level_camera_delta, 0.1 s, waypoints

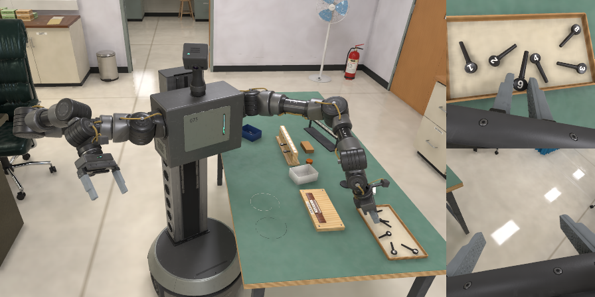R -322 657 794, 49 61 -62, -45 -44 -78, 110. L 613 922 989, 53 84 -11, -21 0 -98, 21. Base. Camera 981, 1 53 85, 100 -2 0

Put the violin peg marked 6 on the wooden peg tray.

R500500500 L515519502500503500479 B500500500
